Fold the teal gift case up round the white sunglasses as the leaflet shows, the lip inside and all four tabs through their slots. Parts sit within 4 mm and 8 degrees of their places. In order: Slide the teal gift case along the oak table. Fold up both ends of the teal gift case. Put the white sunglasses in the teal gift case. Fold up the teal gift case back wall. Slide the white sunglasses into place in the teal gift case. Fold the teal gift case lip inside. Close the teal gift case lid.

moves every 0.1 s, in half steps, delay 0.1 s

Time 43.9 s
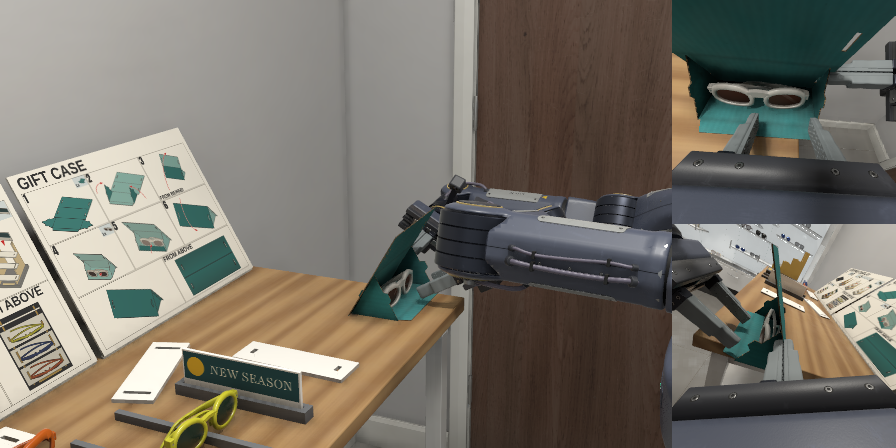C517 R528624611449515415422450538000e627616624 L536632594422550538544500590062e543584506

R517498461 L546492469505500509460
R523498453 L554494462504498509460
R523498453 L551498459504498509460
R521498453 L545504455505500509462
R521498453 L542508454505500509500
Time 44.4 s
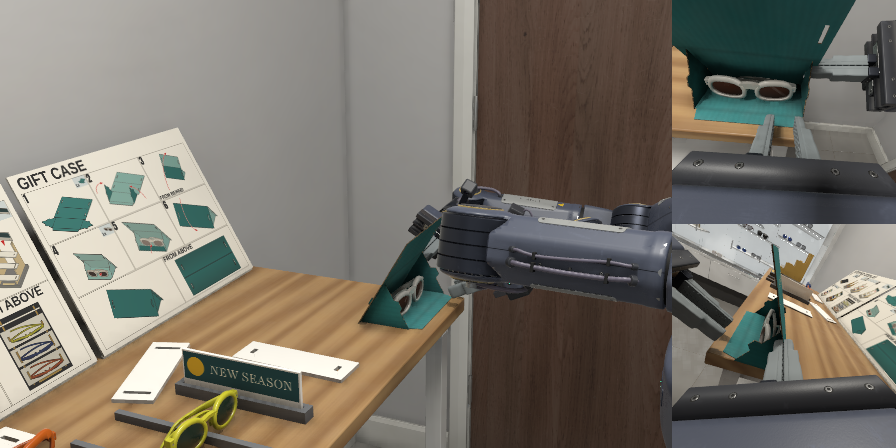C517 R533624601449515415422450538000e635621625 L547632585419543539543500590022e543585508

R521498453 L540514453504498509500
R520498458 L537522456504500509500
R518498463 L522536464504500511500
R513498472 L506544476505498513500
R507498484 L486536492
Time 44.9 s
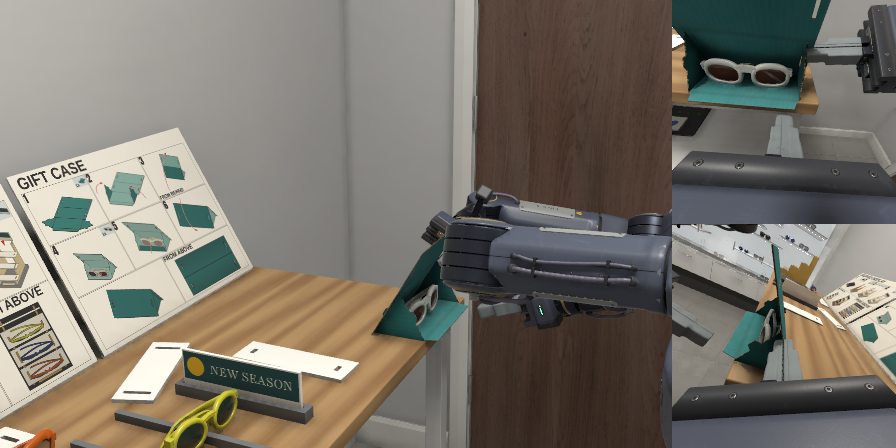C517 R538624590449515415422450538000e644627625 L555640574415532541543500590000e545592510

L473522508
L472506511
L479496508
L492484501
L501476497
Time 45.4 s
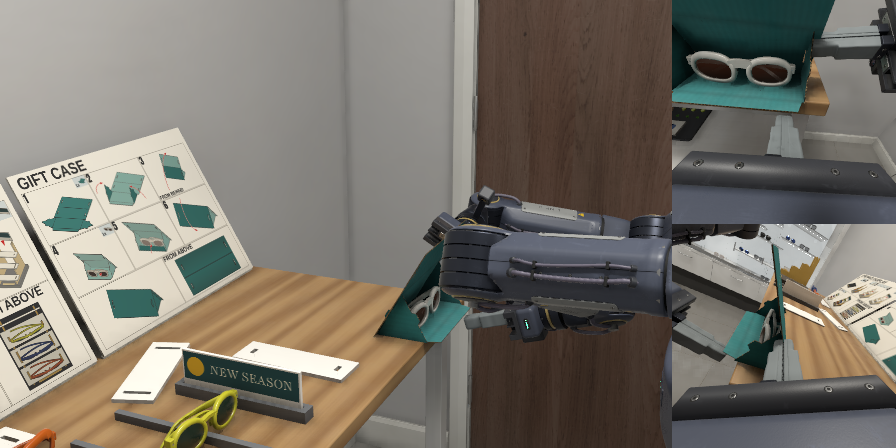C517 R538624590449515415422450538000e644627625 L550642576414531540543500590000e544593509

L503472497
L499472498
L494472502
L487470505503500501500
L481472507
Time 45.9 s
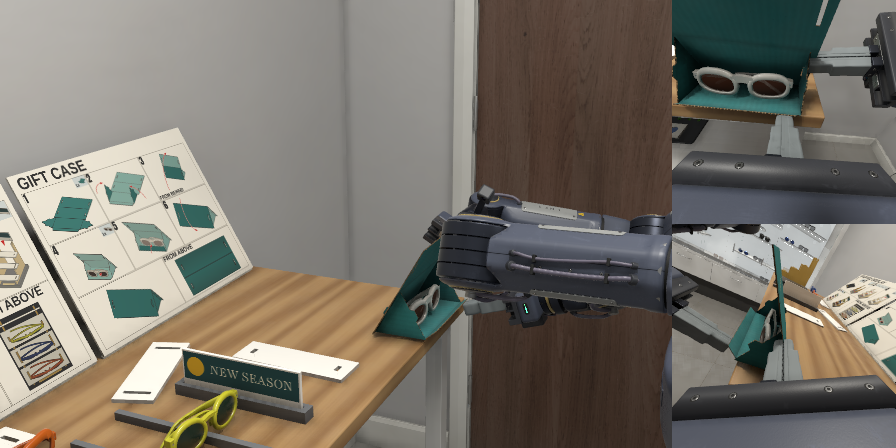C517 R538623590449514415422450538000e644627625 L549635577414532541543500590000e543589507

L477476507
L474484510
L476496509
L481506507
L486512503
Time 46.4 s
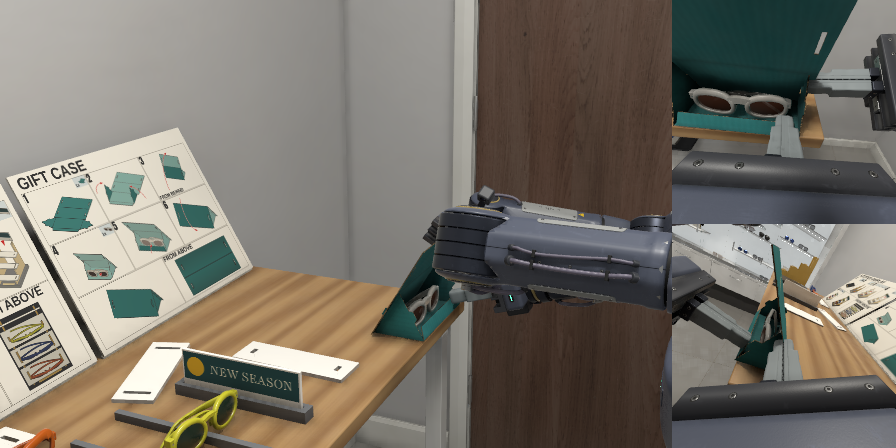C517 R537624590448515416423449538000e644627625 L544632579414532541543500590000e542585505

L492514501
L496516500
L499512498
L500506496
L504492494
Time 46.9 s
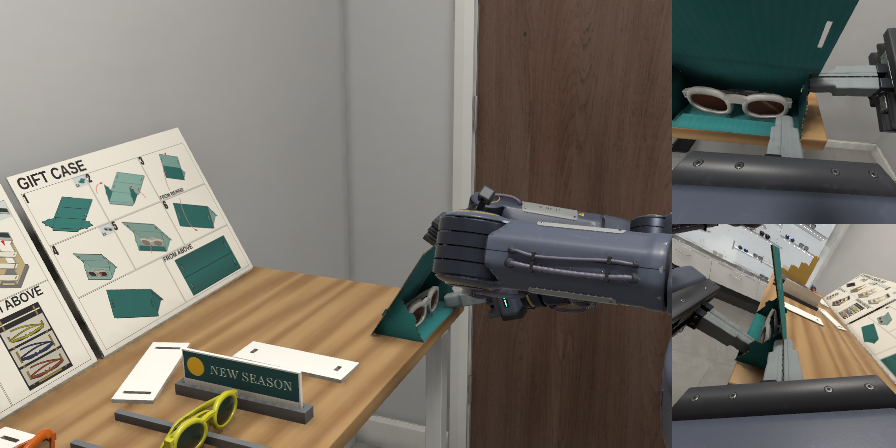C517 R538624590449515416423449538000e644627625 L542634580414530541543500590000e542587505

L510478492
L523468487
L533468481
L541472478
L543478479
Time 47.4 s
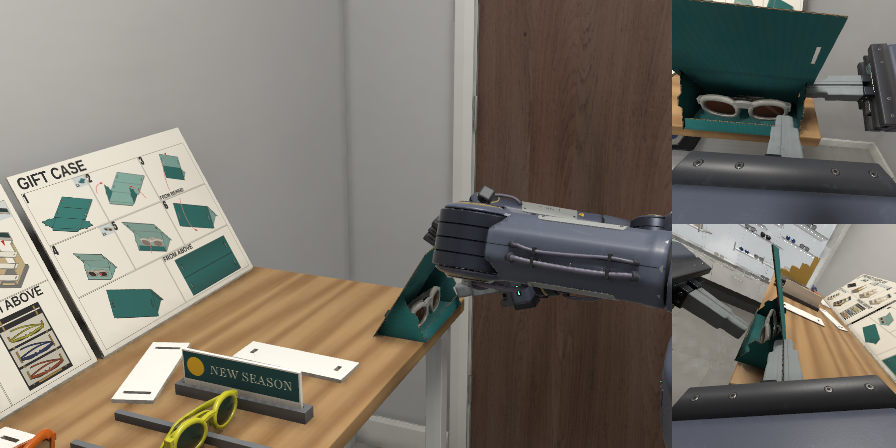C517 R538624590449515415422450537000e644627625 L548628577414531541543500590000e542584505

L527488485
L509496495
L501498497
hold
L502492495500502500500
